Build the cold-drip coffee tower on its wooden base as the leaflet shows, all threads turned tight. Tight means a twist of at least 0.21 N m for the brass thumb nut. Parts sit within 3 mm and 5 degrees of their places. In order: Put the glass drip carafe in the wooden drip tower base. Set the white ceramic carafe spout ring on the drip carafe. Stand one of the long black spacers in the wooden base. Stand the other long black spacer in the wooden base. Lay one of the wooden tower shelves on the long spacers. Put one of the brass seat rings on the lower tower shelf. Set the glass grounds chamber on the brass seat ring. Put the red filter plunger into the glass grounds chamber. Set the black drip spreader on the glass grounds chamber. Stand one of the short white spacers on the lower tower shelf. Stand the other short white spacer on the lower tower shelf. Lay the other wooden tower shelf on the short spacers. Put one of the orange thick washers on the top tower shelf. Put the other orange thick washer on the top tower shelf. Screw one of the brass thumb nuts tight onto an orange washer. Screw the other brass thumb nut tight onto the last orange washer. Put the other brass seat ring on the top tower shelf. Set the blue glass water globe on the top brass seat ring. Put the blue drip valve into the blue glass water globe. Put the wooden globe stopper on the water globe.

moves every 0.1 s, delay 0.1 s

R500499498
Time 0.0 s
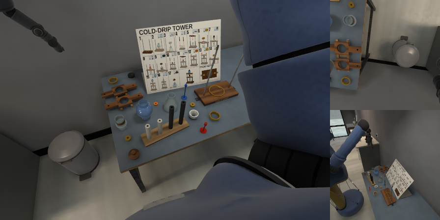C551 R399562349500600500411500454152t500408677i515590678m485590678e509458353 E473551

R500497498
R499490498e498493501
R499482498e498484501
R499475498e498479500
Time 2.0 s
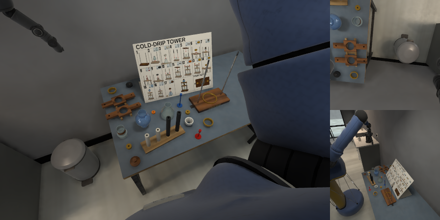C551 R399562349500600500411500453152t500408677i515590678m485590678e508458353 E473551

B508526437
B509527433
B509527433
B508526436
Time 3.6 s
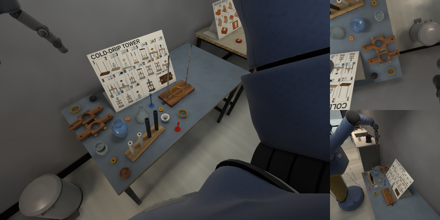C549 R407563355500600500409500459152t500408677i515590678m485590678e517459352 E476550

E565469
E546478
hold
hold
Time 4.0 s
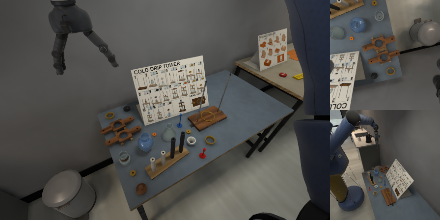C543 R438565372500600500402500481152t500408677i515590678m485590678e545461345 E489543

hold
hold
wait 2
R506507500500502500500t500504500i500496500m500496500
R514517501500504500500t500512500i500488500m500488500
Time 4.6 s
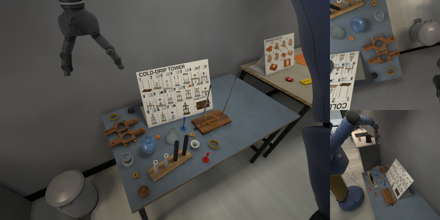C543 R440566373500600500402500482152t500408677i515590678m485590678e547462345 E490543

R525529504500504500500
R533539505500503500500t500510499i500490499m500490499e528521519
R537546505500503500500t500508499i500490499m500490499e531523519
R539548504500503500500t500507500i500489500m500489500e532525519
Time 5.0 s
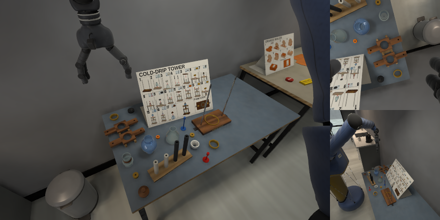C543 R452580375500600500401500487132t500422677i515576678m485576678e559470353 E490543

R539548504500502500500t500506500i500488500m500488500
R540548505500502499500t500506500i500487500m500487500
R540548506500502499500t500507500i500488500m500488500e531528515
R540548506500502500500t500508500i500488500m500488500e531528513
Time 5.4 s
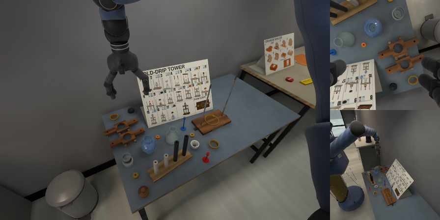C543 R469602378500600500400500491109t500430677i515562678m485562678e573482360 E490543

R540548505501502500500t500508500i500488500m500488500e531529512
R539548505501502500500t500509500i500488500m500488500e530530511
R539548505500502500500t500509500i500488500m500488500e529531510
R540548505500502500500t500510500i500488500m500488500e529531508
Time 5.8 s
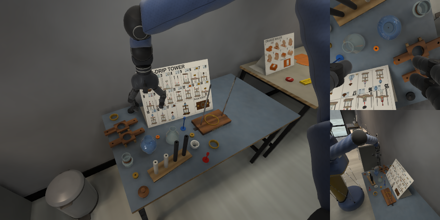C543 R487624381500600500400500494085t500440677i515548678m485548678e586494364 E490543

R540548506500502499500t500510500i500490500m500490500
R540548506501503499500t500510500i500495500m500495500
R537545505501503500500t500512500i500496500m500496500e527531504
R533540504500503500500t500512500e525528503
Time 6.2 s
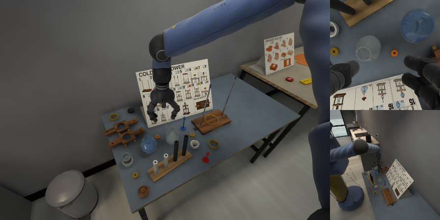C543 R504646384500600500400500498063t500452677i515538678m485538678e598508367 E490543

R524528503500504500500t500502500i500497500m500497500e523531503
R514518501501504500500t500510498i500490498m500490498e520533503
R506508500t500502500i500499500m500499500e511522502
R502501499t500511498i500494499m500494499
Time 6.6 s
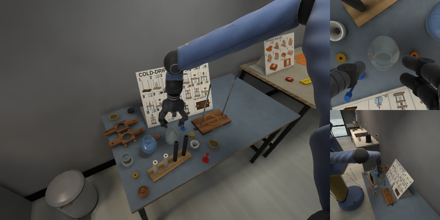C543 R514658386500600500400500503047t500462676i515532677m485532677e606519368 E490543

Rt500500501i500505501m500505501
hold
hold
hold
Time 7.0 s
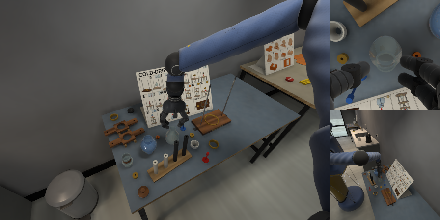C543 R514658386500600500400500503047t500464677i515534678m485534678e606519368 E490543

R499498499
hold
hold
R499498498
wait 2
R500505499
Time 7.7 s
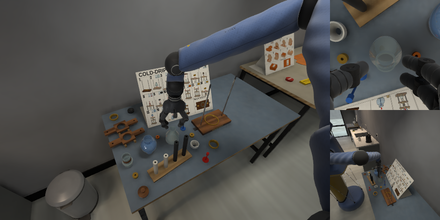C543 R514657385500600500400500503049t500463677i515535678m485535678e606519368 E490543

R500511498
R500516498
R500517499
R500515499
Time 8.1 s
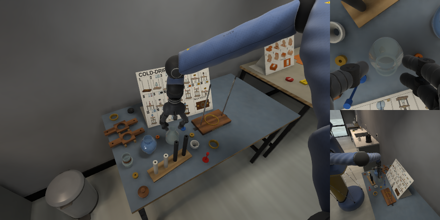C543 R514663385500600500400500503049t500463677i515535678m485535678e606523369 E490543

R499510499
R499504499e498502501
Re499500500
hold
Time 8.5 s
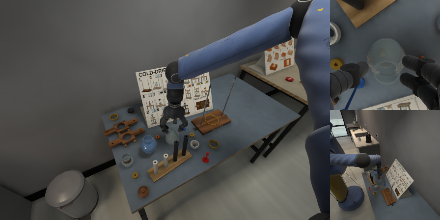C543 R514667385500600500400500503049t500463677i515535678m485535678e605525370 E490543

hold
Rt500505500i500496500m500496500
Ri500495500m500495500
Rt500505500i500495500m500495500
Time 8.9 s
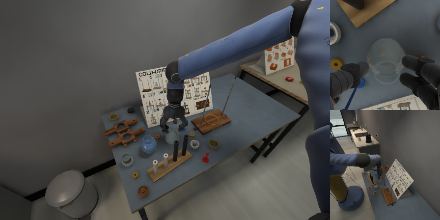C543 R514667385500600500400500503043t500467677i515533678m485533678e605525370 E490543

Rt500505500i500495500m500495500
Rt500505500i500495500m500495500
Rt500505500i500495500m500495500
Rt500505500i500495500m500500499
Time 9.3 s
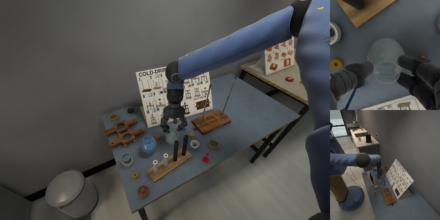C543 R514667385500600500400500503033t500472677i515527678m485528678e605525370 E490543

Rt500501500i500495500m500501500
Rt500503498i500498499m500497499
Rt500508497i500495498m500492498
R499497499
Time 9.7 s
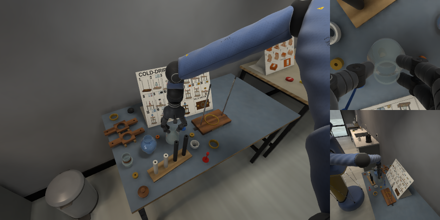C543 R514667385500600500400500503031t500473676i515526678m485528678e605525370 E490543

R499488499t500510497i500494498m500492498
R499475499i500494498m500492498
R500460499500501499500t500511497i500492498m500491498e507477492
R500448499t500512497m500490498e508471489
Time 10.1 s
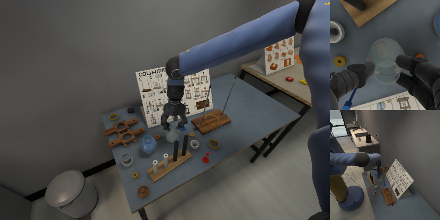C543 R514658385500600500400500504030t500474676i515525678m485528678e607519367 E490543

R501440501500502500500t500513496i500491497m500489497e510467485
R503437502i500490497m500488497e513465482
R506435504499502500500e513467481
R508436505499502499500e514468480
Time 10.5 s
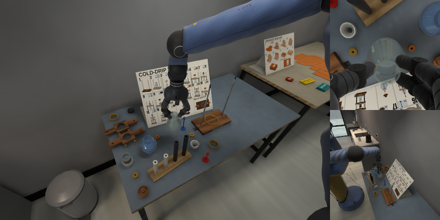C543 R516631386500600500400500506030t500474676i515525678m485527678e612503360 E490543

R511437506499502499500e514470479
R514438507500502499500e515471478
R518439510500503500500e517474477
R523441512499503500500e517477477
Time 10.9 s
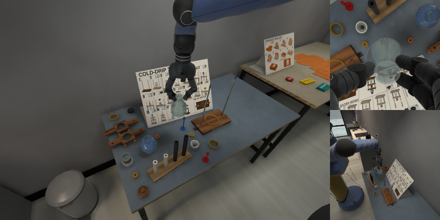C543 R523605390500600501400500510030t500474676i515525678m485527678e620490350 E490543

R529446515499503499500e517480477
R534451518500503499500e517485479
R540458522500503499500e519490480
R546466524500502499500e519493482
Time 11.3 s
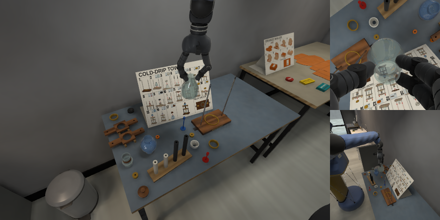C543 R538584398499600500401499514030t500474676i515525678m485527678e628483339 E490543

R549475525500502499500e516491482
R550480526500502499500e513493484
R550485526501503499500e513499489
R550490526e512504493
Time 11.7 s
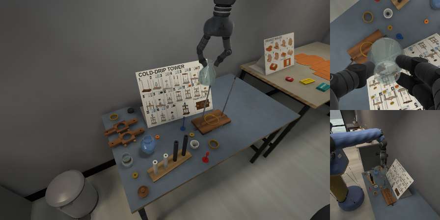C543 R559575410499600500402499517030t500474676i515525678m485527678e635480332 E490543

R545500523501502499500e510507497
R538511519500502498500
R529522515500502498500
R522533511501502499500
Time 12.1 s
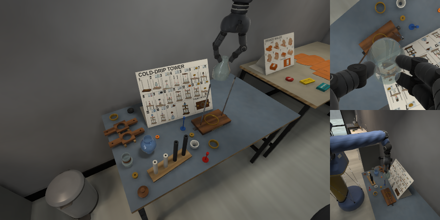C543 R576579419500600499402500520030t500474676i515525678m485527678e639484331 E490543

R514547506501502499500e511525509
R508556502501502499500e509527511
R503560500501502499500e508530512
R500561499501502500500e507532513
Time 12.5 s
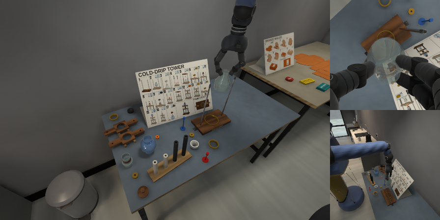C543 R581603421501600499403501523029t500474676i515525678m485527678e643495335 E490543

R499561498501502500500e505532514
R499561498501502500500e504532514
R499562498501502500500e502532514
R499561498501502501500e501533514
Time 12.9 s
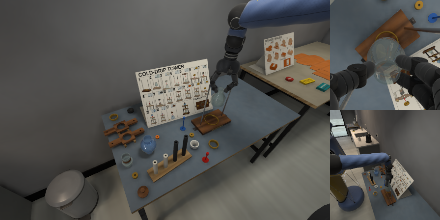C543 R581631421501600499404501526029t500474676i515525678m485527678e644508342 E490543

R499557498501502501500e500531513
R499551498
R499538498501501500500e502530509
R499524498e505529505
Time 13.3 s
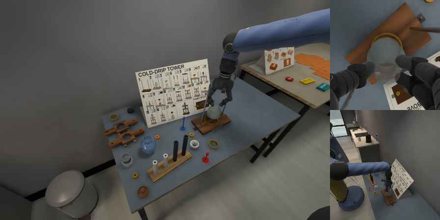C543 R581653421501600499404501529029t500474676i515525678m485527678e644520346 E490543

R499511498e505520502
Re502509501
hold
hold
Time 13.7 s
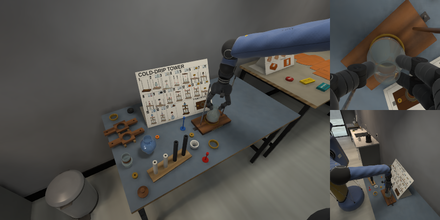C543 R581657421500600500404500529029t500474676i515525678m485527678e645524347 E490543

hold
hold
R500499499
R499501499501500500500e502509501
R498502499502500499500e503513501
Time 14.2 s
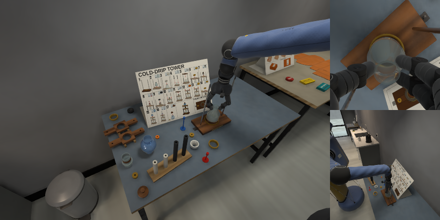C543 R581657421500600500404500529029t500474676i515525678m485527678e646525347 E490543

R498502499e503513501
R498502498501500499500e502511501
R498502499e501508501
R499503498e499505502
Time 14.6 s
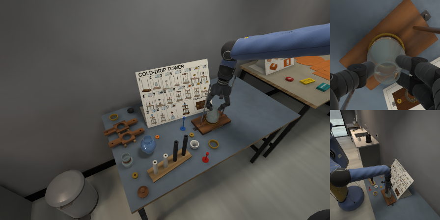C543 R580659421502600502404501529029t500474676i515525678m485527678e647529347 E490543

R499502499
R499502499
R499502499
R500501499
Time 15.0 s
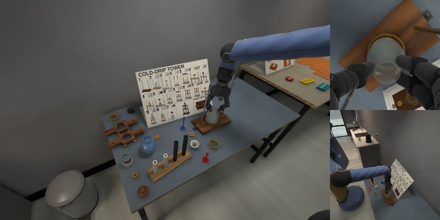C543 R580661421502600502404501529029t500474676i515525678m485527678e646530347 E490543

hold
R499499499
hold
hold
Rt500507498i500495499m500493499
